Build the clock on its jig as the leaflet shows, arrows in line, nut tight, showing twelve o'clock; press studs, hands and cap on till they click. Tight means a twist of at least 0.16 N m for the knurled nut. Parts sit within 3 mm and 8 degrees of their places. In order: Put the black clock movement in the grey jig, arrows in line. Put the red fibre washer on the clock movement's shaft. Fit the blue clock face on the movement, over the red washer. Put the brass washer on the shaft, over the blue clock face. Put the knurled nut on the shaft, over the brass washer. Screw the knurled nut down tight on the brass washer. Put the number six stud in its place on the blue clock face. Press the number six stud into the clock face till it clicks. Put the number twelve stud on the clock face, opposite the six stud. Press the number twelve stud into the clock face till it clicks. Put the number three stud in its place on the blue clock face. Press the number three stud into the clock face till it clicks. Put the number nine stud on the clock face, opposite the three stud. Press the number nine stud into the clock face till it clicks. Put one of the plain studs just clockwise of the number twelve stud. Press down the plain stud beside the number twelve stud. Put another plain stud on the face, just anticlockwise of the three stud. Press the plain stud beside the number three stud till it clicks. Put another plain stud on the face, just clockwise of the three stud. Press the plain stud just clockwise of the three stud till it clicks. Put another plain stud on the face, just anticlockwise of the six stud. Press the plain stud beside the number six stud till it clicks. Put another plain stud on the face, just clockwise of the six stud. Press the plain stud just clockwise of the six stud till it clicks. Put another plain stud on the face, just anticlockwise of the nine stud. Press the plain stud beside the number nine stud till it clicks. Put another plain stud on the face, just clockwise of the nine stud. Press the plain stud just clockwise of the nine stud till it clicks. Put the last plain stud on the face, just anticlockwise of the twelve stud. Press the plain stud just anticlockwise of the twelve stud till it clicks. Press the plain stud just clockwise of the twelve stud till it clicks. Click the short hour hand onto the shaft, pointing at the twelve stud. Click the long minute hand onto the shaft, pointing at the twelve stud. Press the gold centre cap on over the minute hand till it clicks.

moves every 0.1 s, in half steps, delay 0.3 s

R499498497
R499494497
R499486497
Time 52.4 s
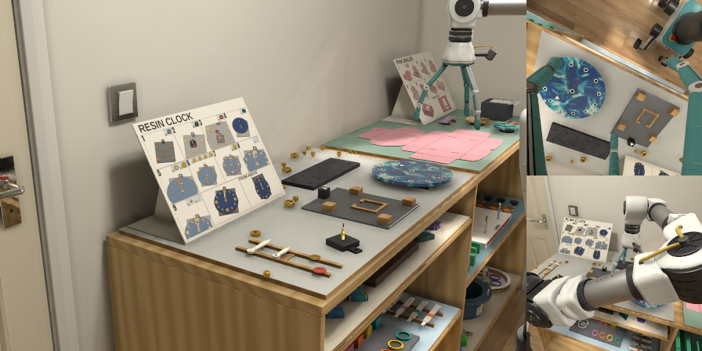C518 R631589654500600500437500422175t500404700i583548700m417548700e719518641

R501484496
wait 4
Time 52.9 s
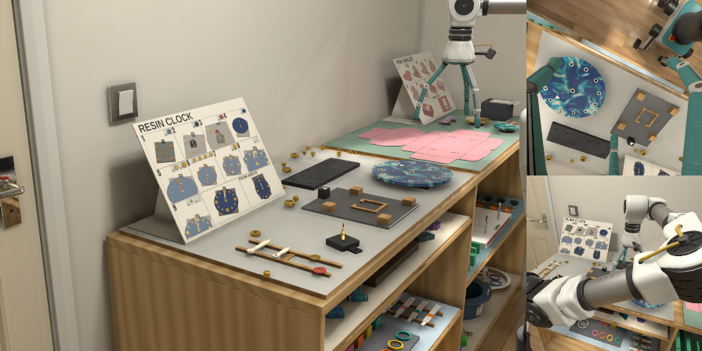C518 R631588654500600500437500422175t500404700i583548700m417548700e719518641

hold
hold
R501496496
hold
R499494494
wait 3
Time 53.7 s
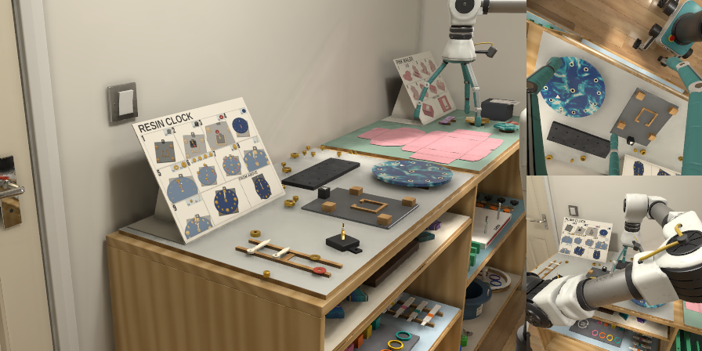C518 R631587654500600500437500422175t500404700i583548700m417548700e719518641

hold
R499502497
R499514497e502508494
R498532499e500516490
R498550499e496528488
R498562499498500499500e496540492
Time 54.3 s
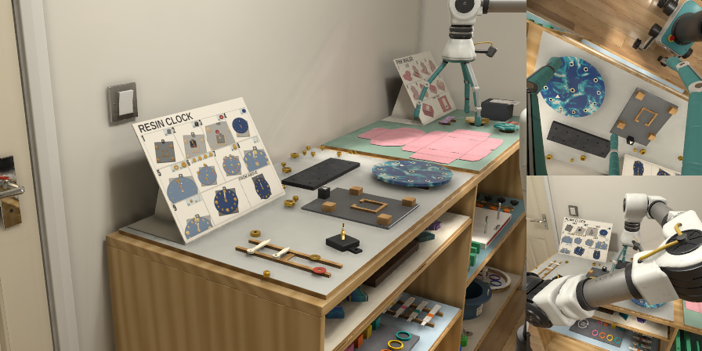C518 R631587654500600500437500422175t500404700i583548700m417548700e719517641

R498564499e498548496
R498564499e498552499
R499556497e499556502
R499552497e499556502
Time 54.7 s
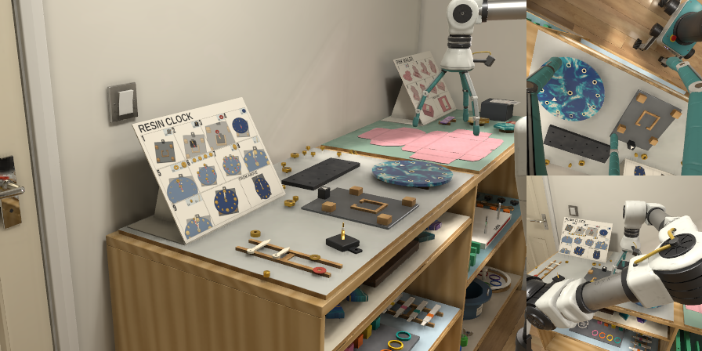C518 R631594654501600499437500422175t500404700i583548700m417548700e718520639

R499550497e501556503
R499548497e499554502
R499546497e500556500
R501548496e500558500
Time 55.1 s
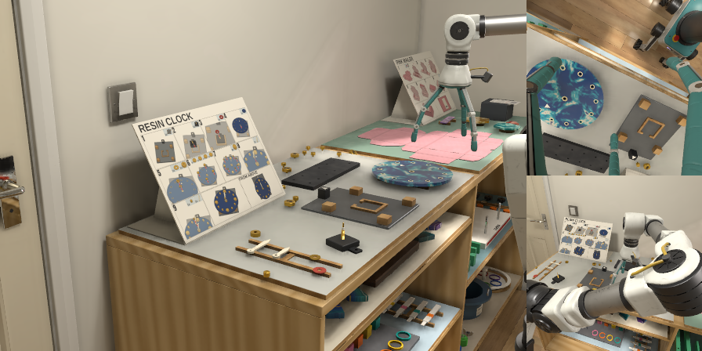C518 R631604654501600499437500422175t500404700i583548700m417548700e718528638

R501548496e501558498
R502548497e502558497
R503542495e503556492
R505530493502500501500e505548486
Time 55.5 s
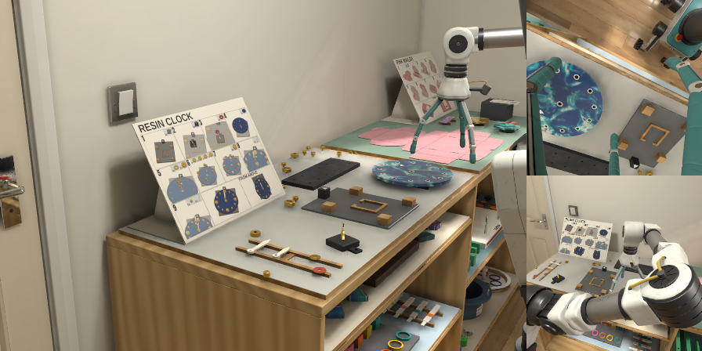C518 R631613654501600499437500422175t500404700i583548700m417548700e718536638

Re506528485
R503502495
hold
R501498496
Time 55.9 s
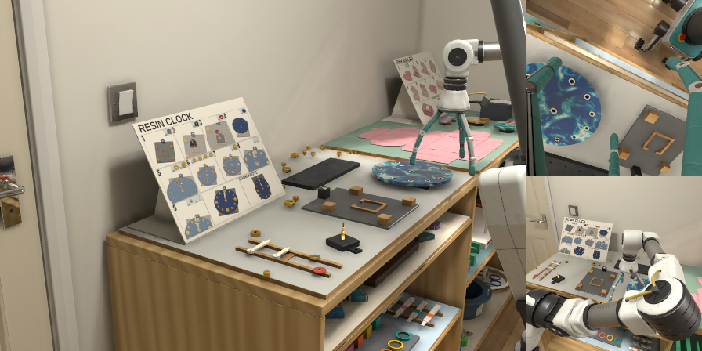C518 R631620654501600499437500422175t500404700i583548700m417548700e718545636

hold
hold
Rt500502499i498499499m502499499
Rt500510502i490494503m510494503
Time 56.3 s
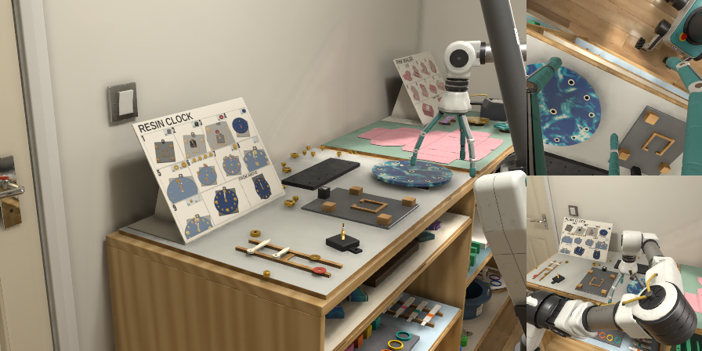C518 R631621654500600500437500422175t500404700i583548700m417548700e719546634

Rt500523506i480488506m520488506
Rt500523505i480489505m520488505
Rt500523504i480488504m520488504
Rt500523502i480488502m520489502
Rt500523501i480488501m520489501
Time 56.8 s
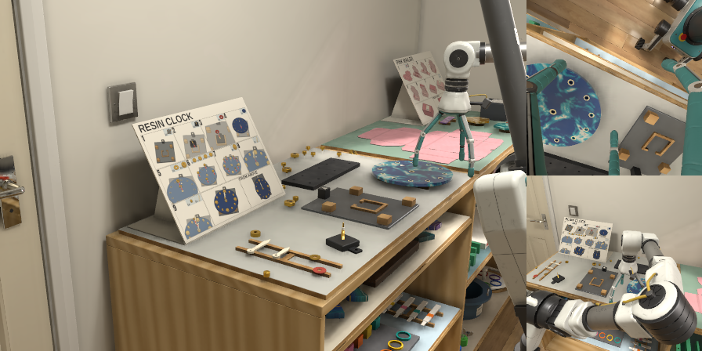C518 R631621654500600500437500422157t500415702i573542702m427542702e719545634

Rt500523500i480489500m520489500
Rt500523499i480489499m520488499
Rt500519498i482490498m518490498
Rt500513497i487493497m513492497
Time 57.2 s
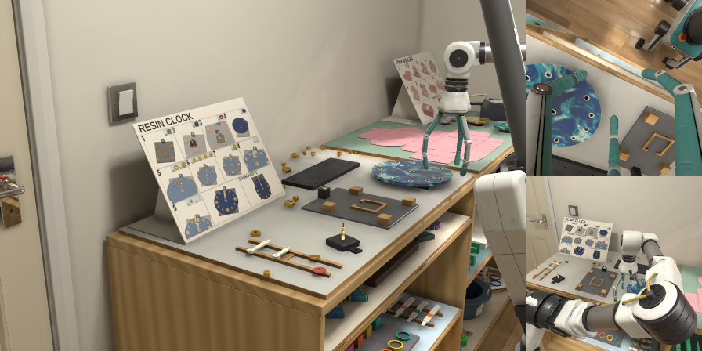C518 R631621654500600499437500422094t500448706i546526706m454527706e719545634

Rt500509497i491495497m509495497
Rt500508496i494496496m506496496
Rt500507496i494496496m506497496
hold
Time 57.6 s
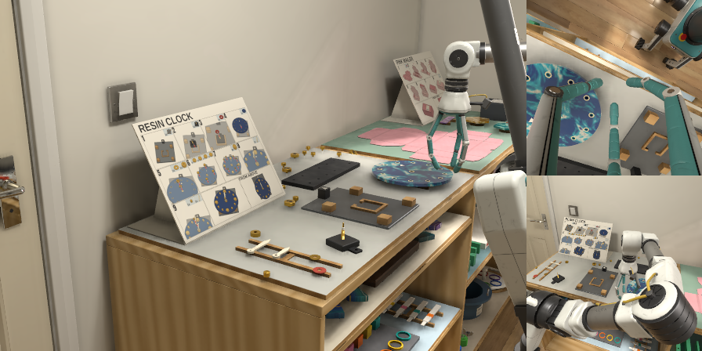C518 R631621654500600499437500422042t500473704i524514704m476514704e719545634

Rt500501499m502499499
R502498497
R505496496501502503500
R509496494
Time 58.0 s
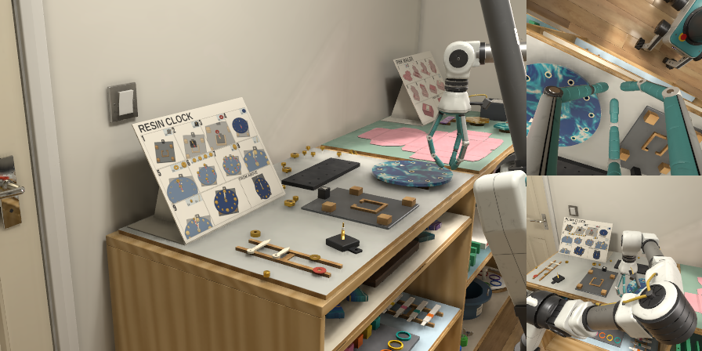C518 R631621654500600499437500422023t500483699i515509699m485509699e719545634

R512496494499502504500
R513496495499502504500e522528503
R515496493499504504500e525534505
R517496492498504506500
R518496491498504506500
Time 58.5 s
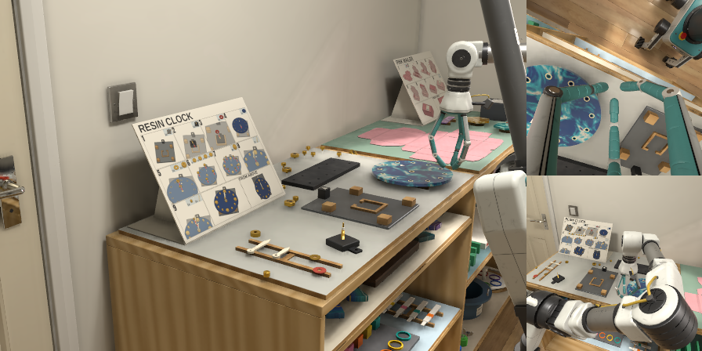C518 R632621653499600499436499423023t500482699i515509699m485509699e721547634

R518496491497502508500e530542502
R518496488497502508500e531548504
R519498486497502508500e533556508
R519500484497502508500e533558508
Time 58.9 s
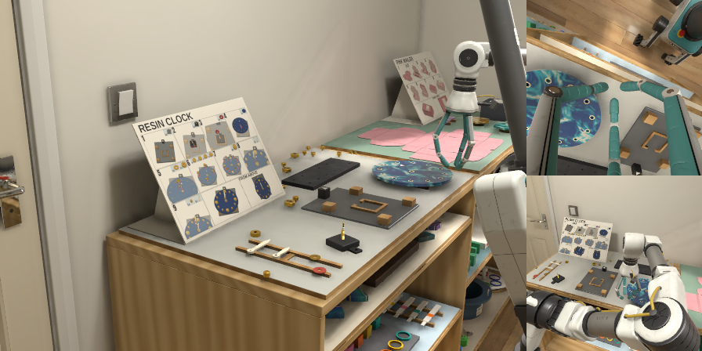C518 R635620653495600499435496424023t500482699i515509699m485509699e725552633

R517500483497502508500e530562509
R514500483496500509500e528566512
R512502482496498509500e526572515
R511502481498498511500e523574516
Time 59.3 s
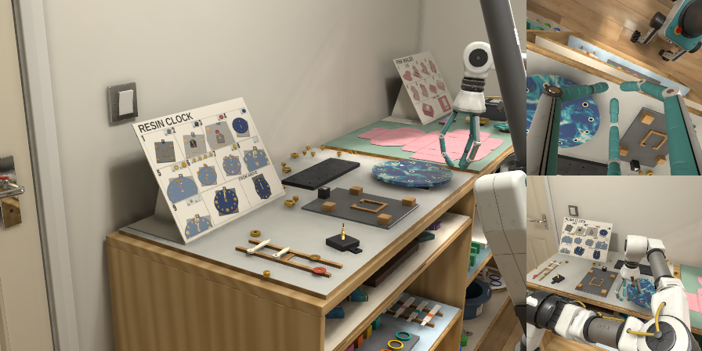C518 R638620651491600497434492425023t500482699i515509699m485509699e731560633

R508504478499496509500e518574520
R504504476499494509500e511574522
R501504477499492509500e506576526
R498502474500492507500e501572530
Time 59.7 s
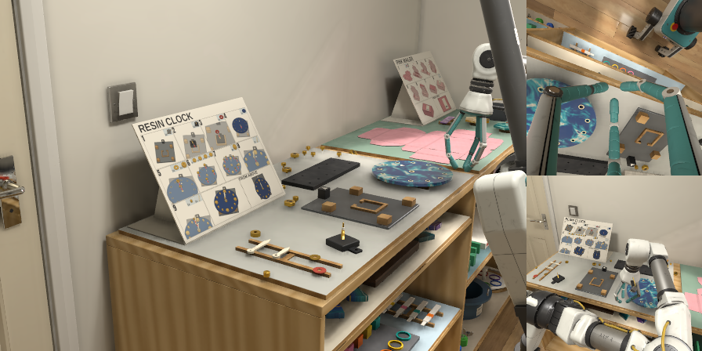C518 R640621648485599495435486425023t500482699i515509699m485509699e736570635

R495500475500490507500e495570533
R493500475503488507500e488566535
R490500476504488505500e481560538
R490498476507486505500e476556539
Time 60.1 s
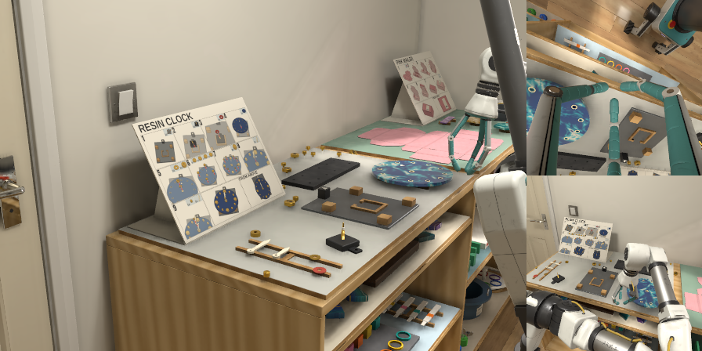C518 R640622645480598494439482423023t500482699i515509699m485509699e737582639

R487494477509486504500e473548540
R486492478511484502500e470540540
R486490478513484502500e464532541
R485488480514484500500e463522540
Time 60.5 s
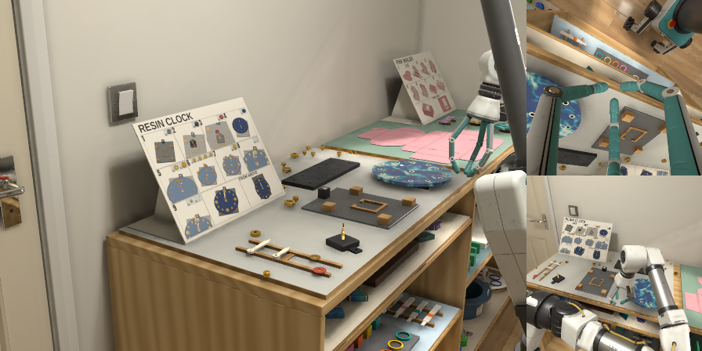C518 R639622642477597494444482419023t500482699i515509699m485509699e734593646

R485486483517486500500e458512539
R487484484521486498500e457504538
R489480485524486497500
R490478486527488497500
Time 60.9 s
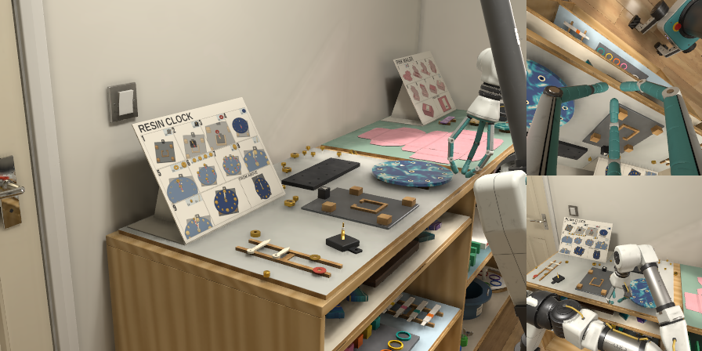C518 R636621639475597499452487413023t500482699i515509699m485509699e727599653

R491476489528486495500e457480527
R482478490533472491500
R462480488537448484500
R435484482532442481500
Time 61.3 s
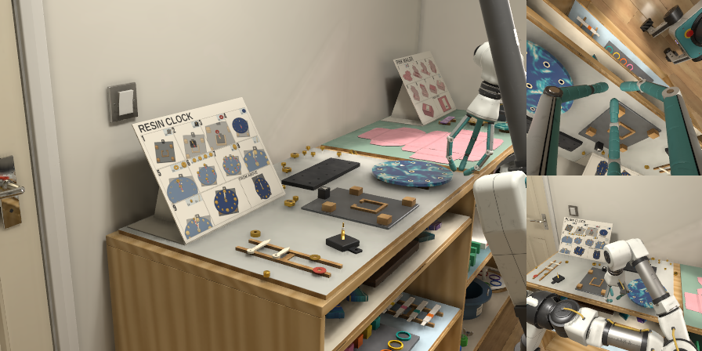C518 R634619638476597509459498409023t500482699i515509699m485509699e718598661

R410478472516456484500
R398472461497482491500
R396470453485500494500
R395474447481508496500
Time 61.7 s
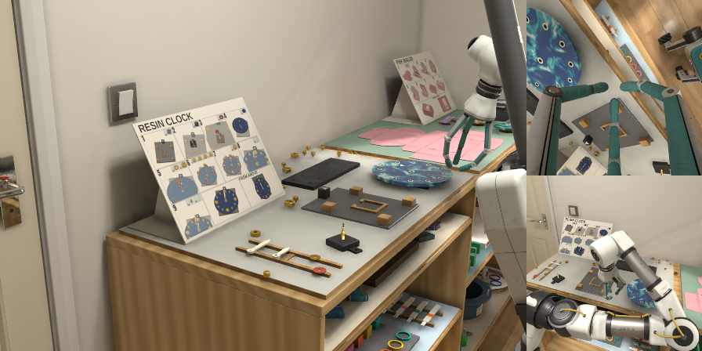C518 R630616637479595522481518404023t500482699i515509699m485509699e703592669

R399478442481512496500
R404480439483512496500
R408486436485514494500
R412490437486514493500
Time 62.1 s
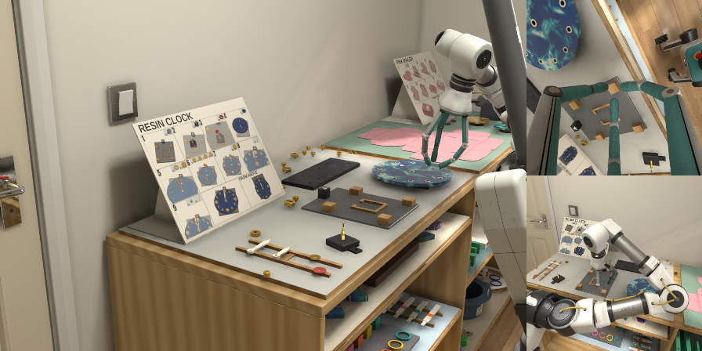C518 R613612631483597517488515402023t500482699i515509699m485509699e678583675

R418494436487514491500
R425498436488514492500
R431500438490514493500
R437502440492514494500
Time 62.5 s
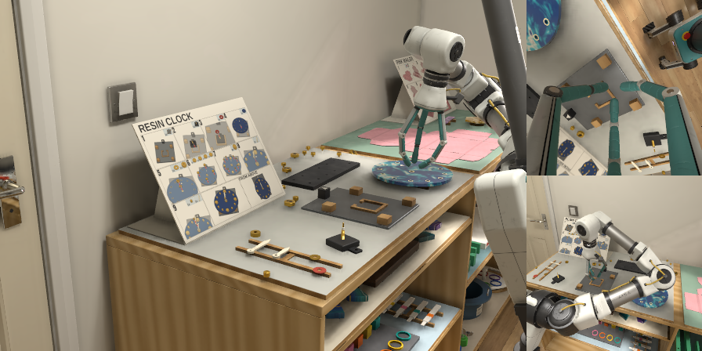C518 R598610621487599509481507402023t500482699i515509699m485509699e657577675

R442504443493512493500
R448506445495512494500
R453506448495510494500
R460506453496510495500
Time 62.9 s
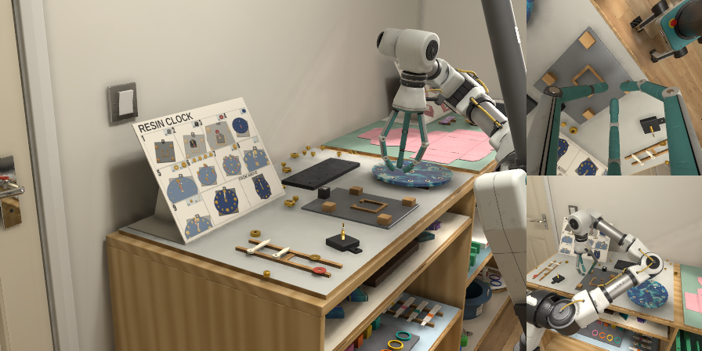C518 R586610611493600504474502404023t500482699i515509699m485509699e640574672

R463506458498510496500
R470506462498508496500
R476504469498506496500
R482504473499504497500
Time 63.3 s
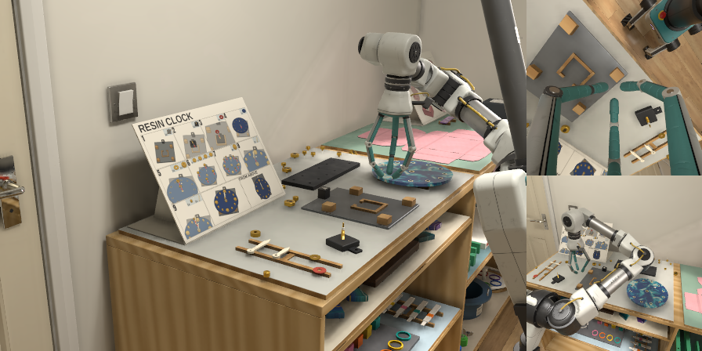C518 R578611603497600501468500405023t500482699i515509699m485509699e629572667

R486502481498504499500
R491500484
R496498492500502500500
hold
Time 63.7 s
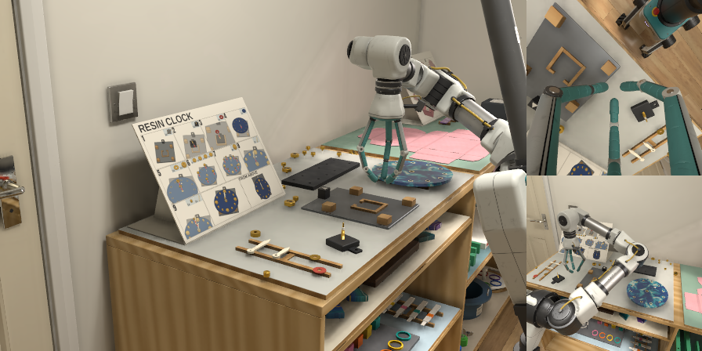C518 R574612597500600500464500407023t500482699i515509699m485509699e623571664

hold
hold
R481506478e496486492
R462514457e484460474
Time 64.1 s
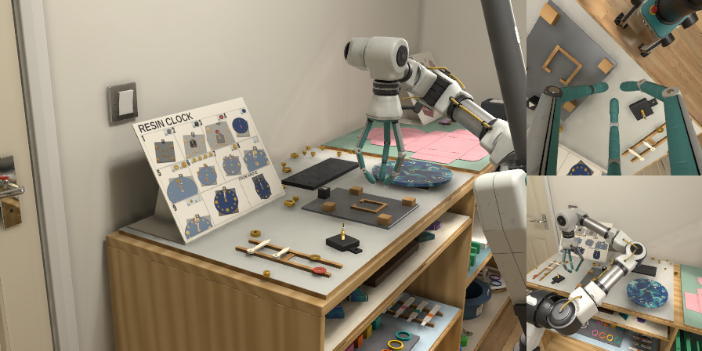C518 R573613596500600500463500407023t500482699i515509699m485509699e621570663

R437522430e468434451
R419528413e457420432
R408532405e442428419
R409534406e431456421
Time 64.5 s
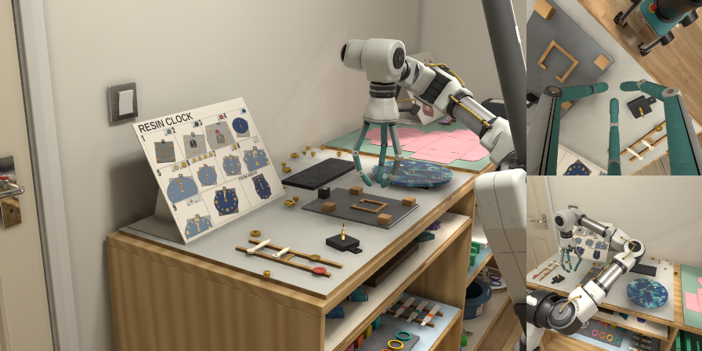C518 R570614592500600500463500407023t500482699i515509699m485509699e620568662

R420540418e431488438
R437546437
R460534460
hold
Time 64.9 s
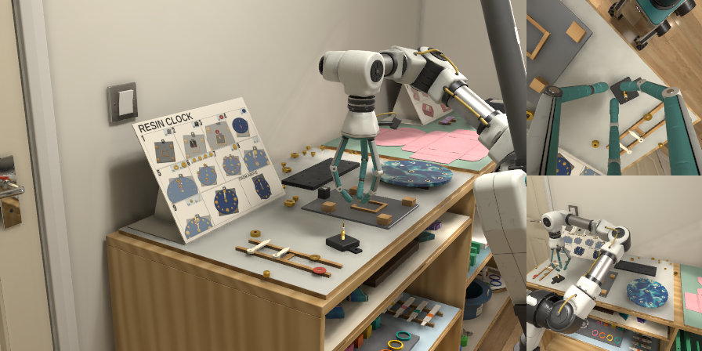C518 R556619578501600501463501407023t500482699i515509699m485509699e610555649

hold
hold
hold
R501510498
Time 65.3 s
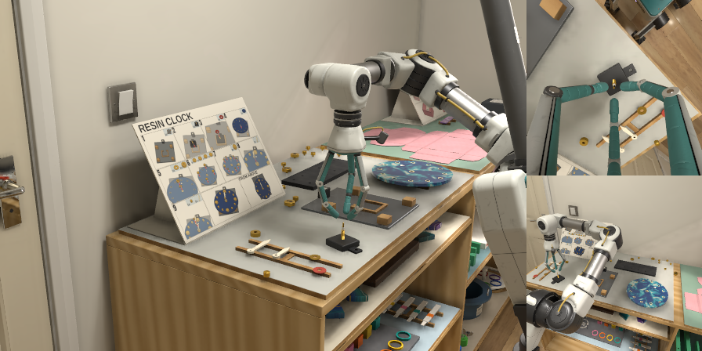C518 R549625572501600500463501407023t500482699i515509699m485509699e602556642

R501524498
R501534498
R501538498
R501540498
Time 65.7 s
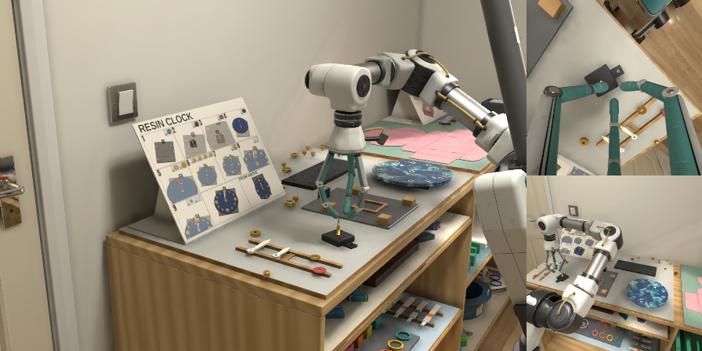C518 R549625572500600500462500407023t500482699i515509699m485509699e602556642

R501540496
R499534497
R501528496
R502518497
